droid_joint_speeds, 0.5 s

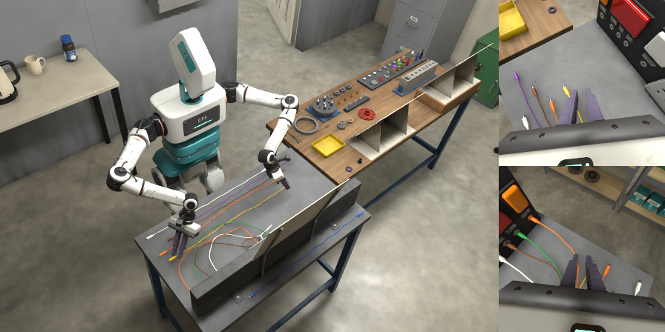R joints 99 52 -117 103 -115 85 -58, 503 -396 86, 20 -46 -86, -92 -39 0, 19. L joints 95 33 -110 101 -110 92 -42, 503 248 86, 21 43 -88, 92 -39 3, 19. Torso joints 383. Base. Camera 1400 -822 1716, -50 45 -74, 63 77 4

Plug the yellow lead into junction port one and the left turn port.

[-0.15, -0.08, 0.03, -0.10, 0.12, 0.17, 0.57, 0.85, -0.12, 0.05, -0.01, -0.13, 0.12, 0.14, 0.43, 0.85, 0.000, 0.000, 0.000, 0.000]
